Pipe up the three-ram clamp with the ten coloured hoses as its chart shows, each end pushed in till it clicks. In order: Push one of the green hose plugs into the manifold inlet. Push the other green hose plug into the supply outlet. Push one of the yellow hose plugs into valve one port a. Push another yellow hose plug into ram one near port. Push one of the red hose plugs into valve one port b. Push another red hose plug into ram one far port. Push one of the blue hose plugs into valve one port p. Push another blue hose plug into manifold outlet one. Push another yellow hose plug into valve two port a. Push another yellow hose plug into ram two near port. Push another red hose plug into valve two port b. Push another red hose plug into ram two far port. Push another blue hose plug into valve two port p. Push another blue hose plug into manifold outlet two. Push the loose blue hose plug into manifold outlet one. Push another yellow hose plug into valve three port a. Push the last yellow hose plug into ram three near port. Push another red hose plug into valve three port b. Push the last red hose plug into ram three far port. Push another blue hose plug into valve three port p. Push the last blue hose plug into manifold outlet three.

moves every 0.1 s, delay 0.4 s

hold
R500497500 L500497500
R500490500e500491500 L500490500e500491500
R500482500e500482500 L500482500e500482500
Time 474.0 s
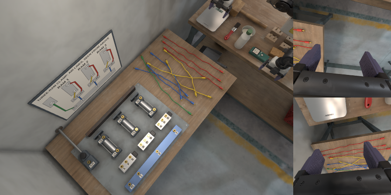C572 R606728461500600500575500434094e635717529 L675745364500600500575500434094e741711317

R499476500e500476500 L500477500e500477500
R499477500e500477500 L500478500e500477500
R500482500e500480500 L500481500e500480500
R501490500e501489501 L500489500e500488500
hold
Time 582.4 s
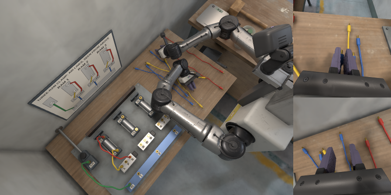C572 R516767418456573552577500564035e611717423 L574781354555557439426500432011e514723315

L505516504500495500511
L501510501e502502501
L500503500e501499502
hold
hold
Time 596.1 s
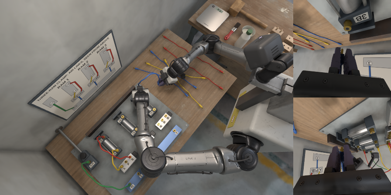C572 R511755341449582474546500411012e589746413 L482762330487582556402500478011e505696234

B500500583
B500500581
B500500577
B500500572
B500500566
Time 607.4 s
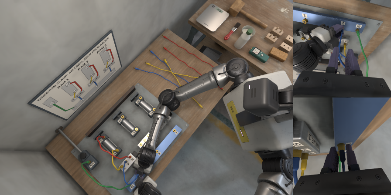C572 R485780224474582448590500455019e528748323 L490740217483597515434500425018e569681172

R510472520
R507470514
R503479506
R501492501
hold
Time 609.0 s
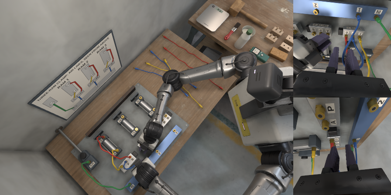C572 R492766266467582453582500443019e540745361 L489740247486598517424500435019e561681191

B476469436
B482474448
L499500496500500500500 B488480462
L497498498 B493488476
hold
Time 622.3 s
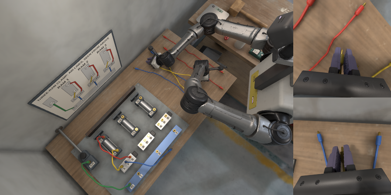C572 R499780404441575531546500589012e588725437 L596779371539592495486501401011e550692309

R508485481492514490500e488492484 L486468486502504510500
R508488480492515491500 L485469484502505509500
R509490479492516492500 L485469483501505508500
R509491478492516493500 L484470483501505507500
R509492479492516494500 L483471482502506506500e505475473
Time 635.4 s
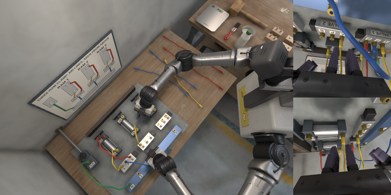C572 R487759299474582449589500455019e552739382 L498763253457582538434500425018e567694178

L503502506 B467453465
B469453466
L499499498500500500500 B473457469
B480466476
R499500498 B489479485
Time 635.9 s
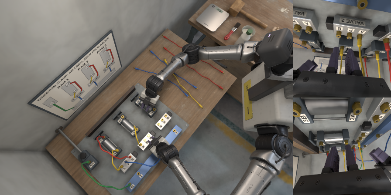C572 R498759323471582451586500449019e572739405 L506763277460582541429500430018e569694200

hold
hold
hold
hold
hold
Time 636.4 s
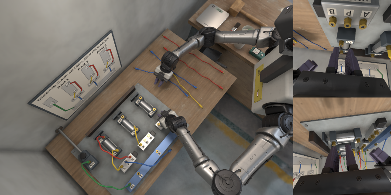C572 R513759354467582454581500442019e590739424 L517764307464582545423500437018e572694221

hold
hold
hold
hold
hold
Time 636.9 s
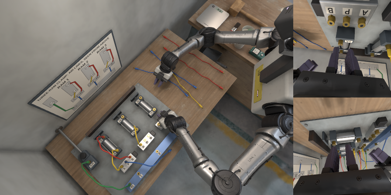C572 R512759352467582454581500442019e589739423 L516763306464582544423500436018e572694220

R502502509504496498517 L510501504497499497517
R504504518507492495500 L521502508493499495500
R505505526510489493500 L530503513491499493500
R505506529512487493500 L534504515490499491500
R505506528513487494500 L536504516489498490500
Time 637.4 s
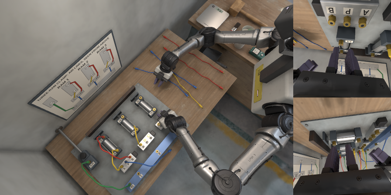C572 R512759352467582454582500442019e589739424 L516763305464582544423500436018e572694220

R505506528513487494500 L536504515488498490500e485487525
R505506529513487494500 L536504515488498490500e485486527
R505506530514487495500 L536504516489499490500e485489529
R505506529514487496500 L537504516489499490500
R505505527514487497500 L537503516489498490500
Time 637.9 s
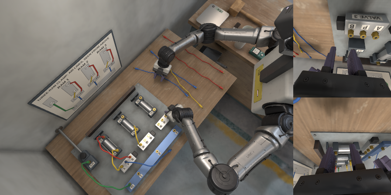C572 R515762365485593467592500461036e588732427 L533765313476593528425500434035e566689229

R505506527514487497500 L537504516489498490500
R505505528514487498500 L536504516489498490500
R505505528515487499500 L535503516489499489500
R505505527515487500500 L535503516490499489500e490498540
R505505526514487500500 L536503516490498490500
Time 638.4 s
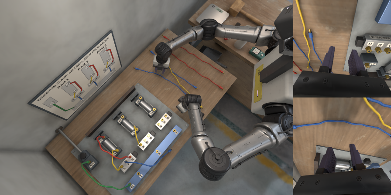C572 R517765380498599489599500484036e587727429 L552767321492599508427500432035e558685245

R505504527514488500500 L536503516489498490500
R505504527514488501500 L535502517489498489500
R505505526514487502500 L535502517490498489500
R505504526514487503500e507492516 L535503516490499489500
R505504525514487504500 L535503516490499489500
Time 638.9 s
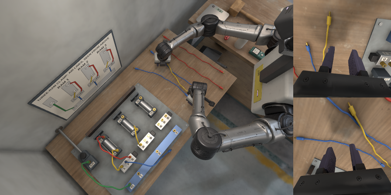C572 R520768396498599517600500510036e589724434 L573769330512598487429499429035e552685265

R505503526514487504500 L535503518490498489500
R506503526514487504500 L535503517490498490500
R506502525513487505500 L535502517490498490500
R506503525512487506500 L534502517490498489500
R506503525512487507500 L534503517491498489500e505518533
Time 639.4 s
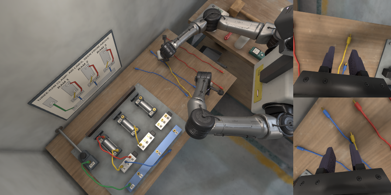C572 R523770410486591540594500533036e593721443 L591770339532590470432500427035e550691285

R506504525513487508500 L535504517491498489500
R506505525512487508500 L535506517491498489500
R507507525511487508500 L534509516490498489500
R507510525511487508500 L532513516491499489500
R507515523510488509500 L528516514492499490500
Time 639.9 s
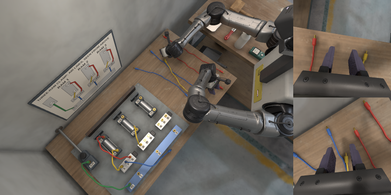C572 R525771422467579552585500552036e600719453 L607771347547577458434500425035e552701303

R506519518508491507500 L520517509495499494500
R504520512505494505500 L511516505497499497500
R501514505 L503511502
R499505502501499501500
hold
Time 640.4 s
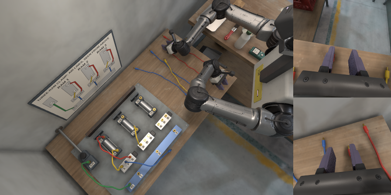C572 R529777435444561556571500570036e610722463 L623777356562559448436500423035e558717316

L500500500
R500501500500500500483 L501502500500500500483
R499509503500498500500 L501509502
R498518505500497500500 L501517505e505510506
R499519505 L502519504e505510506
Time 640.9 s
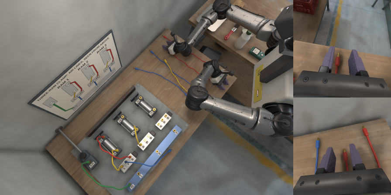C572 R529781437440557556568500573036e611723463 L625781357563558448436500423035e559719317

R500515502499499500500 L502516502
R500511500 L500512500
R500509499e498501498 L499509500
R500505500
L500502500
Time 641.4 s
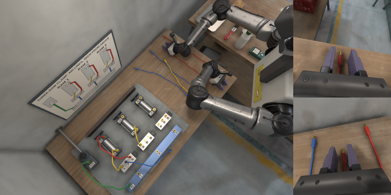C572 R529787439439557555566500575019e612726463 L626788358563557447436500423023e561724319

hold
R500502501500500500481 L500502500500500500481
hold
hold
hold
hold
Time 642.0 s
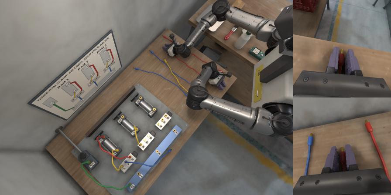C572 R529790438439557554566500575019e611727462 L626790358563557447436500423018e561725320

hold
hold
hold
hold
hold
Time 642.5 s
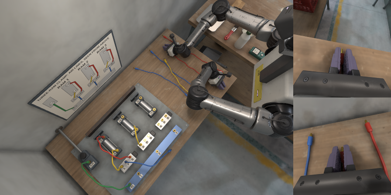C572 R529790439439557554566500575011e611727463 L626790358563557447436500423011e561725320

R499493499496500496500 L500496499503499503500
R499483499492501491500 L499490500506500506500
R499474498489503488500 L497484500507500508500
R498473496488504487500 L494481501508500510500
R497474494487506487500 L492480500509501510500
R496477493487509488500 L491481498509501510500
R496480492488511489500 L488483497508501510500e495466494
R495482491488512490500 L485483497508501510500
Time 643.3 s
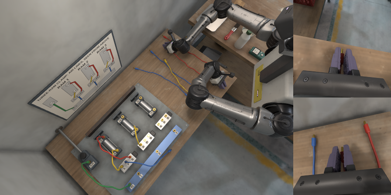C572 R528781438450573547569500573011e611720464 L625785358556568453436500423011e559716318

R494485491489513491500 L482485497509502510500
R493487490489514493500 L479486496509502510500
R493489490490515494500 L475488495509503510500
R493491490490515495500 L472489495509503510500
R493492490490515495500 L468491494509504509500
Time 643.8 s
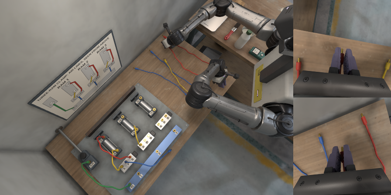C572 R526770433476591535583500556011e605714460 L617775357539585466434500425011e556700314

R493493490491516496500 L464492493509504509500
R493494490490516497500 L462494492509504509500e496481472
R493494490490516497500 L461495492509504509500e498482473
R494494491489516498500 L462495492509504509500
R494495490489515498500 L463495492509504509500
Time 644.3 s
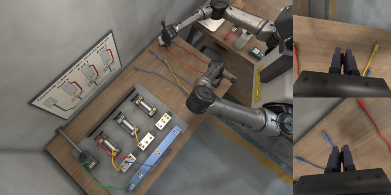C572 R522766428493597522595500530011e599714454 L600770353522595479429501429011e553688303

R495495490489515499500 L463496493509504509500
R495496490488515500500e497500497 L463496493510503509500
R495496491488515501500 L464496493510503509500
R495496491488515501500 L465496493510504509500
R496496491488515501500 L465497493510504508500e502496471
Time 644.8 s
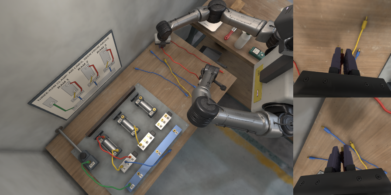C572 R519763423500600505600500505011e596715449 L582767350507599492425500434011e552681287

R496496490488515502500 L465497493510504508500e502498470
R496496490489515503500 L466496493511503508500e503502470
R496497490489515504500 L466497493511503508500
R497497491488515504500 L466497493511503508500
R497496491488515505500 L466497493511503508500
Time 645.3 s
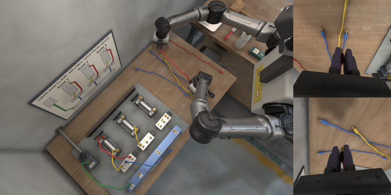C572 R517761418496599484597500478011e597717450 L564765346492599511421500439011e553679271

R497497490489515505500 L466497494511504507500
R497498490490515506500 L466497493511504507500
R497498489490515507500 L466497493511503507500e505509477
R497498490490515507500 L467498493511503507500e505509480
R498498491491513507500 L471498495510503507500e505509481
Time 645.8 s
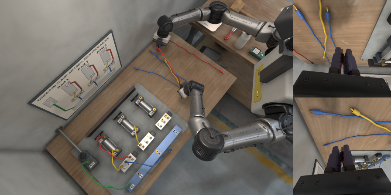C572 R515759412480592466586500449011e601722454 L544764342479592533416500445011e555683255

R498498492492511507500 L476499495508502506500e504509486
R499498495495507505500 L486498497505501503500
L494499499
R500500500 L499500500
hold
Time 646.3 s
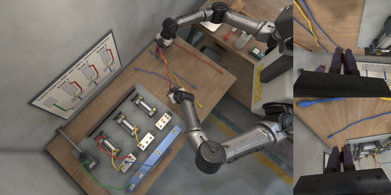C572 R514758408462583460573500432011e606727458 L530763339471583548414500449011e558687245

B500501501
B503507510
B510518526
B517531543
B523541557
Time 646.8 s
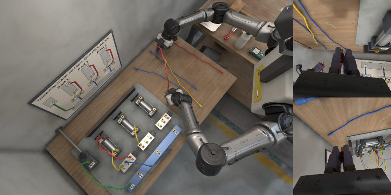C572 R514758407460582459572500430011e607727458 L529763338471582549414500449011e558688244

B528545565
B530544567
B529540562
B526532551
B520521536
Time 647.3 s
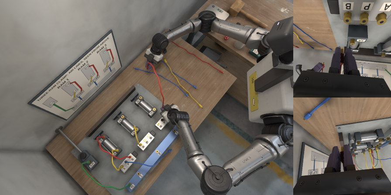C572 R489758361468582452583500444011e576727433 L516762296462582543425500434011e562688214

B510509517
hold
hold
hold
hold
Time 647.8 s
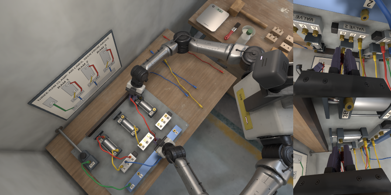C572 R473758325475582448590500456011e546727405 L509762265457582537434500425011e568688186

hold
hold
hold
hold
hold
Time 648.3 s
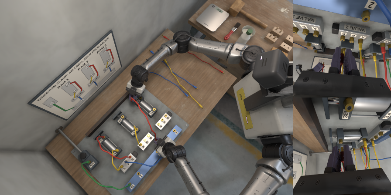C572 R474758327474582448590500456011e547727406 L510762267457582537434500425011e568688187

hold
hold
hold
hold
hold
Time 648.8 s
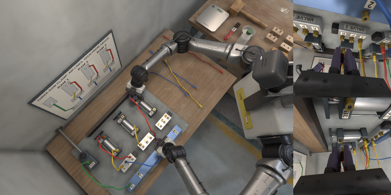C572 R474758327474582448590500456011e547727406 L510762267457582537434500425011e568688187

hold
R492503489 L494505505
R483507477 L488509509
R475510467 L483512513
R473511465 L481513513
R477513466 L485513513
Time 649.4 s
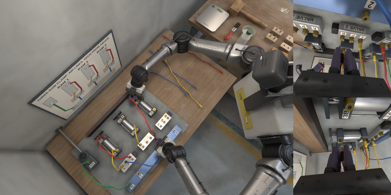C572 R473759326475582448590500456011e546728404 L509763267457582538434500425011e567688188

R482513471 L489511511
R488513480 L493510507
R493512489 L495509503
R497508496
hold
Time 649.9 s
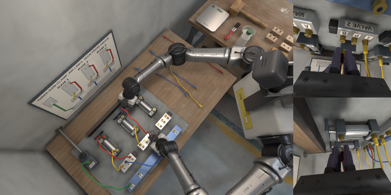C572 R461766308475582448590500456011e539729382 L501770274457582537434500425011e560693196

R500500500
L500500500
hold
hold
R500503500 L500503500
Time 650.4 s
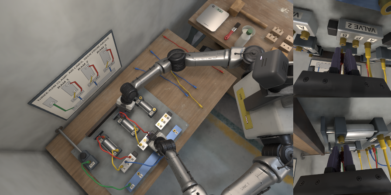C572 R460768306474582448590500456011e539730377 L500772275457582538434500425011e559695197

R500507500 L500507500
R500508500 L500508500
R500507500 L500507500
R500508500 L500508500
R500509500 L500509500e499504501
R500507500 L500507500e498502503
